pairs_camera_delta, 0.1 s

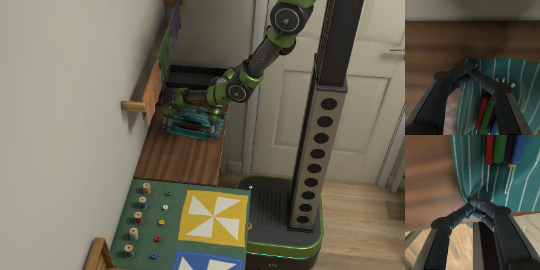R 47 -7 2199, -5 73 68, 22 -66 72, 0, tips 0 -7 146, 12 5 148, -12 5 147. L -162 -43 2236, -20 72 67, 22 -63 74, 0, tips 0 3 145, 12 -5 148, -12 -9 144. Base. Camera 1506, 0 -74 -68

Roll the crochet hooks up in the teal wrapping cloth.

R: position x=-1 y=-9 z=-4 rotation rx=-1.0 ry=+0.1 rz=+0.7 thumb thumb_x=+0 thumb_y=+17 thumb_z=-9 index index_x=+0 index_y=-14 index_z=-7 middle middle_x=+0 middle_y=-12 middle_z=-6 | L: position x=+2 y=-12 z=-3 rotation rx=-0.5 ry=-1.3 rz=+1.4 grip=+1 thumb thumb_x=+0 thumb_y=-6 thumb_z=-3 index index_x=+0 index_y=+10 index_z=-4 middle middle_x=+0 middle_y=-3 middle_z=+1 | base forward=+0 left=+0 turn_left=+0.0
